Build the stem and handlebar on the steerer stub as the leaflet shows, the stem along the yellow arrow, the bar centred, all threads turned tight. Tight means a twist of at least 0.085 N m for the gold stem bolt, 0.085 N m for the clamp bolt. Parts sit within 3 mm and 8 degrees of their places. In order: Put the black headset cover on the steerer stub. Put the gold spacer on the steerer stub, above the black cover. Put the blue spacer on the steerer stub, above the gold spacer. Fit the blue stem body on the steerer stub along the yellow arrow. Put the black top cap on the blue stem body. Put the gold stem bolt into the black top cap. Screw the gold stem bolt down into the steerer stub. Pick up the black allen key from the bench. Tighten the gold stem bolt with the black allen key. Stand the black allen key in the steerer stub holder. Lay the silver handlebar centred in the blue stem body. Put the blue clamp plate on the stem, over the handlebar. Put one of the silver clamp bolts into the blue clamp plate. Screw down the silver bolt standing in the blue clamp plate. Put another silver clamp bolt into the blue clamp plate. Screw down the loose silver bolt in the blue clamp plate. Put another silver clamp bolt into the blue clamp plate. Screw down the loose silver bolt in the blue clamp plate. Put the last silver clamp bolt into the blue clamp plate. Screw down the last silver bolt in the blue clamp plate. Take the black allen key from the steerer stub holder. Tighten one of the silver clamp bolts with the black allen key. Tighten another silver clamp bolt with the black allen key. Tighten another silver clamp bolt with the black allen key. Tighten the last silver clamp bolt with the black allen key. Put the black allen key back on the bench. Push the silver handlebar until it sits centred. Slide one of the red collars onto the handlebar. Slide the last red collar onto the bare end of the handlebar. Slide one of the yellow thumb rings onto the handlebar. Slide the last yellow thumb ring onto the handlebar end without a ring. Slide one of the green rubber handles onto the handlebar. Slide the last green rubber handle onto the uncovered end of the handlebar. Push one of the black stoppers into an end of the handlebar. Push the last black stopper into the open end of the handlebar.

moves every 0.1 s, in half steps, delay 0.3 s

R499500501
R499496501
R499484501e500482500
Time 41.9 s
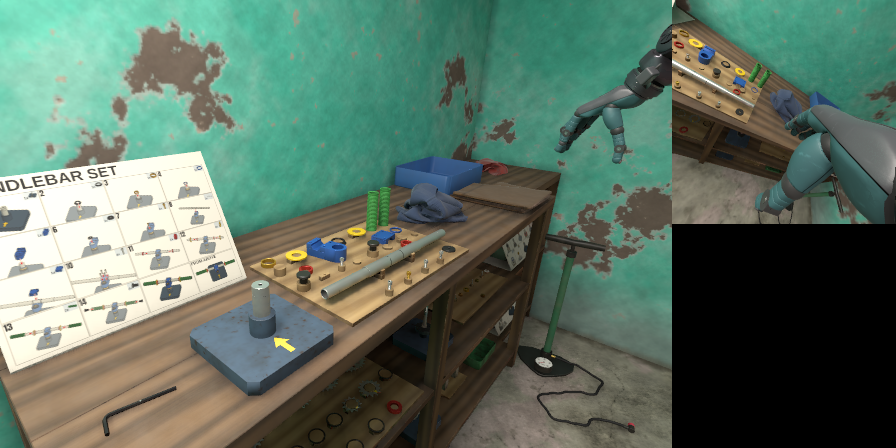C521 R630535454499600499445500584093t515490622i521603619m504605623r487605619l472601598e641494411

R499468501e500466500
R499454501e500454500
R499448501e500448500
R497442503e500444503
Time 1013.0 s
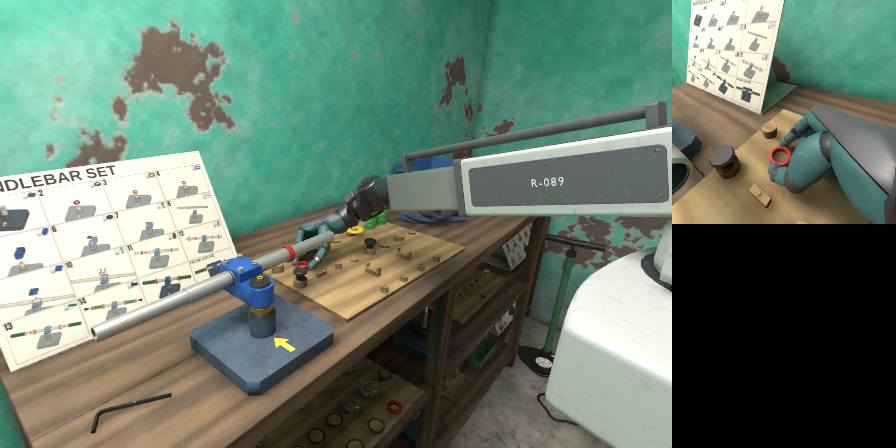C521 R483599454471576442411501545009t515527622i516569623m507532572r492528566l483531558e536555453

R474402467499492487500t501505499i500495499r499501502
R470404459501492483500t501506498i501494499
R465410451502490479500t501507498i501493499m499500500r500500499
R459428445504488472500t501508498i501492499m500500498r500500497l501500500
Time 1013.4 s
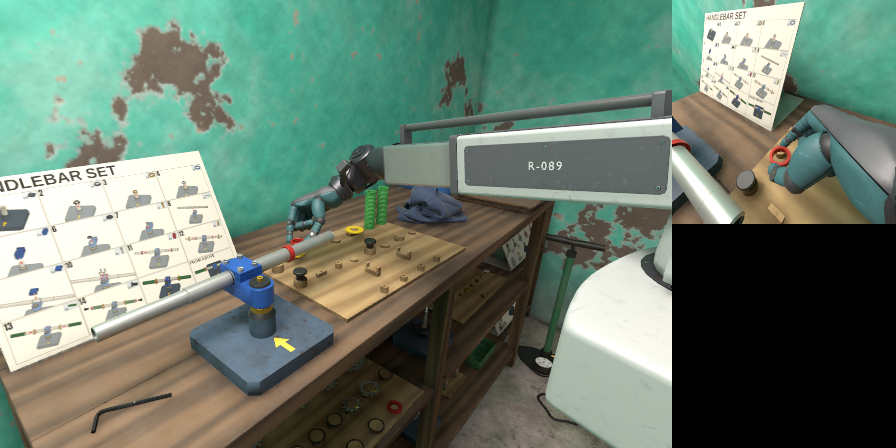C521 R479580449480578441409508541010t516526622i515569623m507533575r492529568l483531560e529536449

R457450442505488468500t501509498i501491499m500500497r500500496l501500498
R457470439508490468500m500499496
R457484439510490466500r500500496l501500498
R458494441512490466500t500508498m500500498
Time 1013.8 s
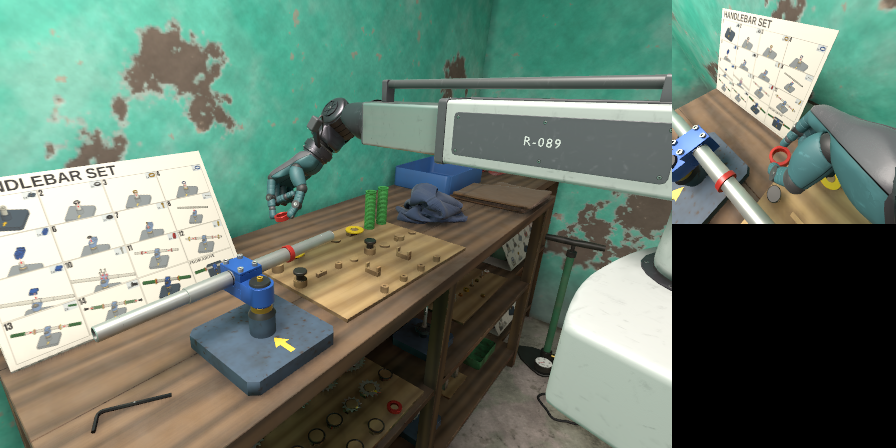C521 R471564437502582443410525534009t517527622i515569623m507533574r492529567l483531560e514517440

R458498441517492468500
R457498439519494468500
R457498439522494471500
R458500438525494474500
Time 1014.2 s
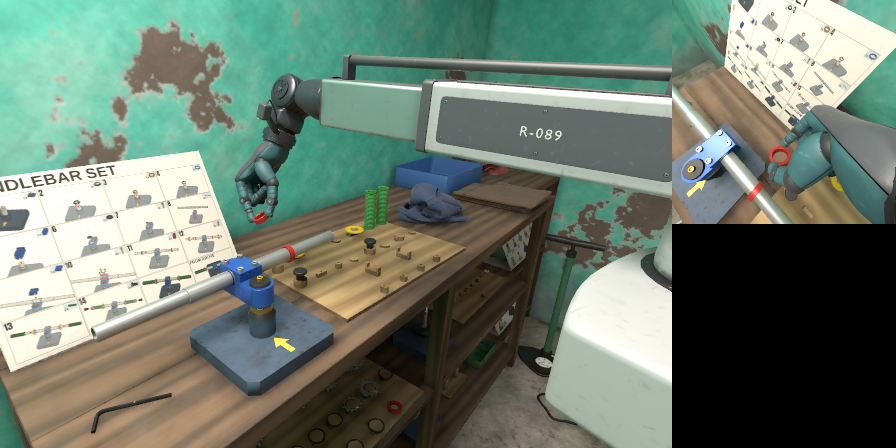C521 R463562423526584452416545532009t517527622i515569623m507533571r492529565l483531557e494509426

R460500436526496475500
R460500436528496477500
R460500436529496478500
R460500436532496481500
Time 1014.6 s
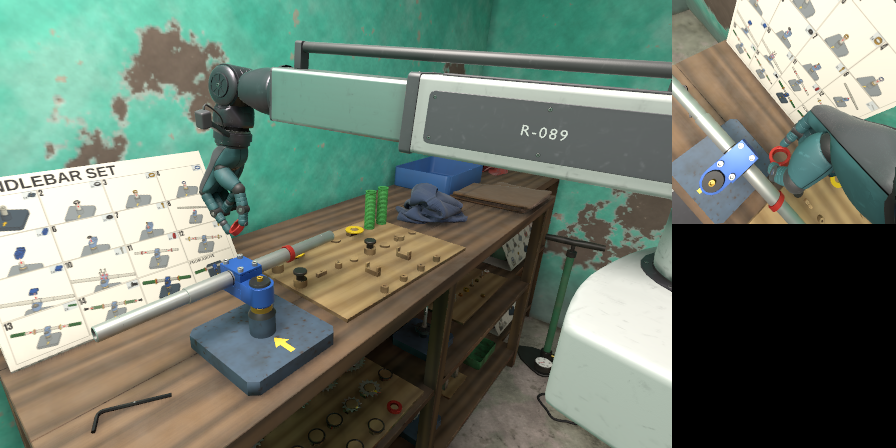C521 R455562411544584467425554537009t517527622i515569623m507533571r492529565l483531557e480506411

R460500436533496486500
R460500436536496488500
R463500436536498491500
R463500436536498494500
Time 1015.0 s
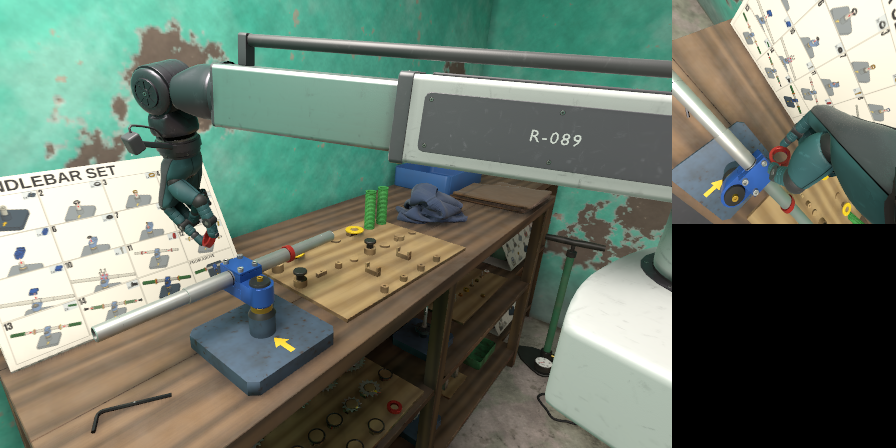C521 R445562396559580491433555550009t517527622i515569623m507533571r492529565l483531557e460506383

R462500439535496497500
R462502439537496498500
R465502439537496501500
R467502441535494505500
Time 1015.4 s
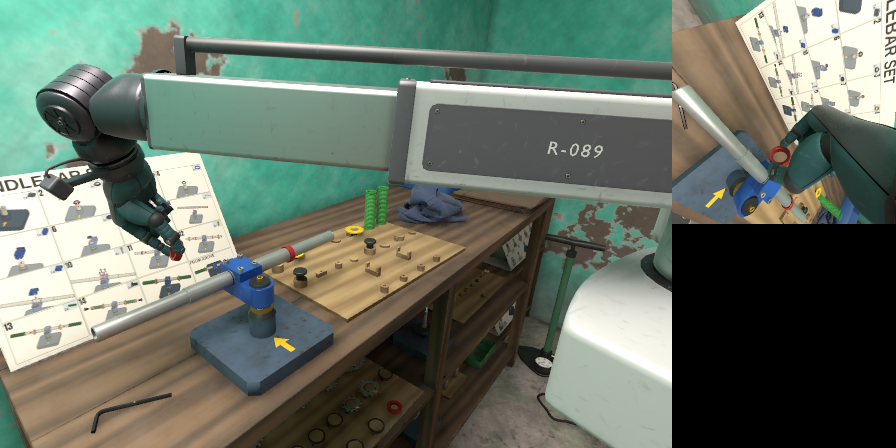C521 R437562383563577514434542563009t517527622i515569623m507533571r492529565l483531557e450510358

R467500441535494508500
R467504441535494511500
R465508439535494514500
R464512435532494517500
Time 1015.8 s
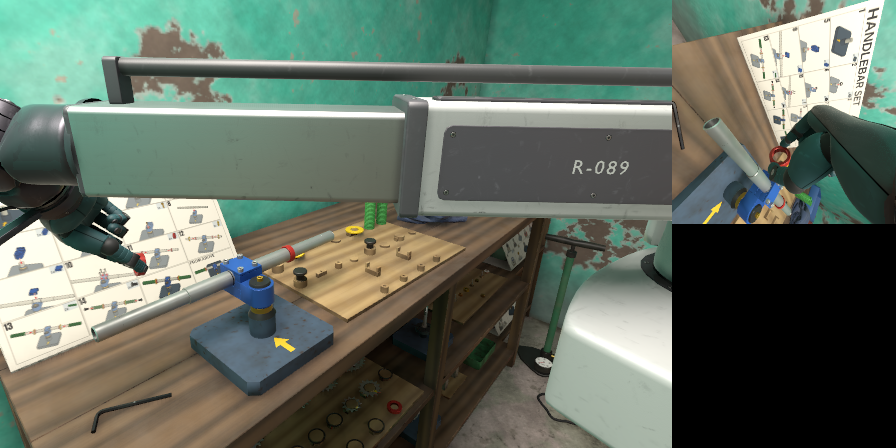C521 R429562370560571537431521569009t517527622i515569623m507533571r492529565l483531557e445517335

R460520431531494518500
R469522444525494518500
R488518473518496513500
R502510496510498507500
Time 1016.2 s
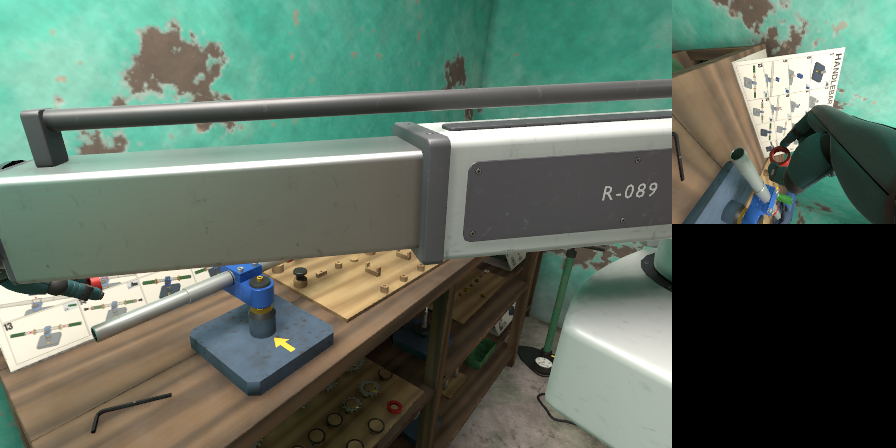C521 R420565356549566557427495568009t517527622i515569623m507533571r492529565l483531557e442528314

R504504502503498503500t500506499i501492499
Rt500503499i501495499m500500502l501500502
Ri501496499m500500504r499501501l501500504
Rm500500505r499501503l500500505
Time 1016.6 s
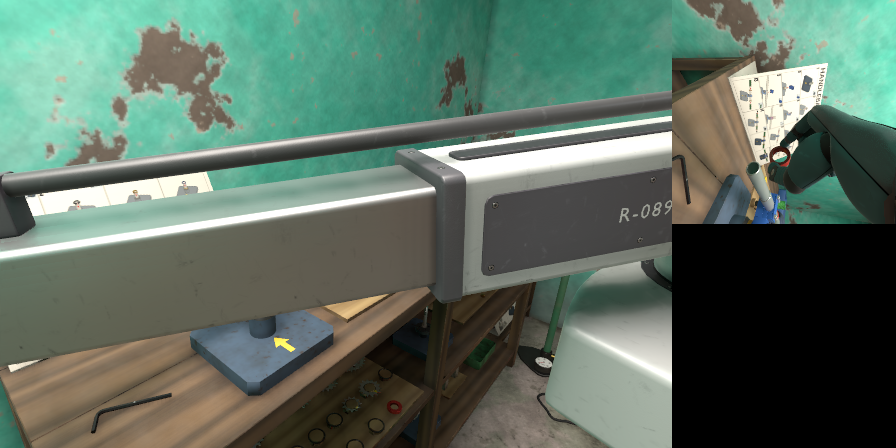C521 R418568352544563564426484566009t517527622i515569623m507533571r492529565l483531557e444534308

Rt500505499i500497500m500501504r499500503l500501505
hold
R500498506i500496500m500501502r500500501
hold
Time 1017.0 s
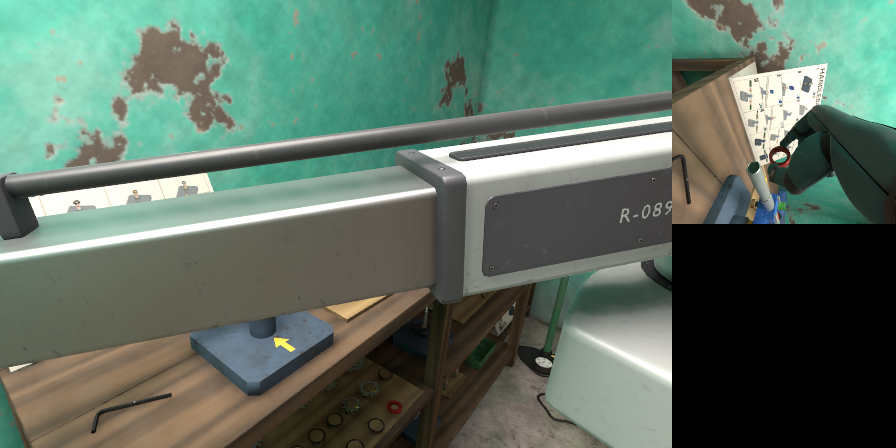C521 R418568352543563564426484566010t516526622i515569623m507533575r492530568l483531561e444534308

hold
hold
R509518497501500499500
R514538495503500497500
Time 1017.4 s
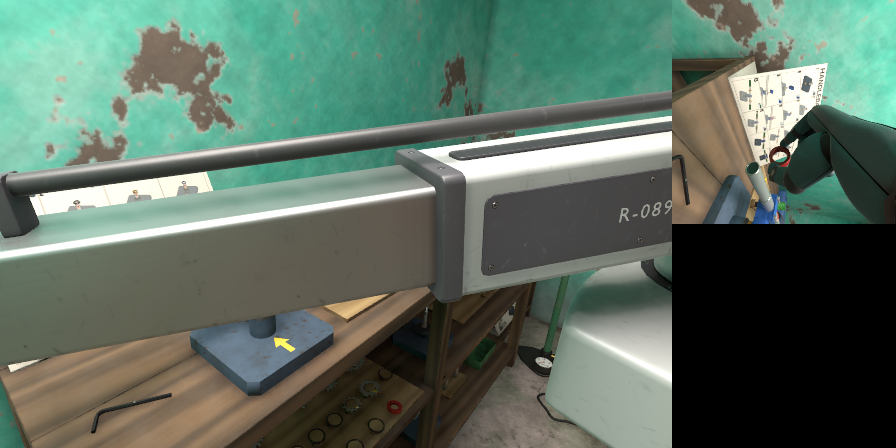C521 R418568352543563564426484566010t516526622i515569623m507534577r492530570l482531562e444533308

R516544493503498497500
R517542495
R514526500501500499500
R510510507
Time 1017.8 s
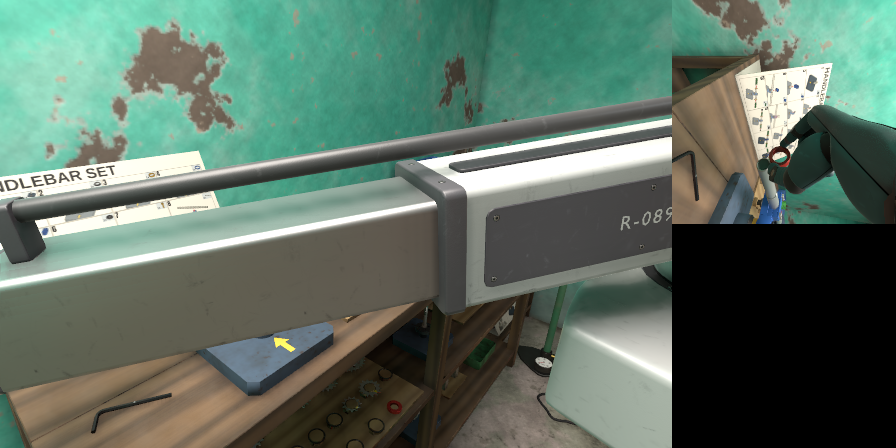C521 R421574351544561566426484565010t516526622i515569623m507534577r492530570l483531562e446540307

R505502509
R504502510
R504500510
R508498512
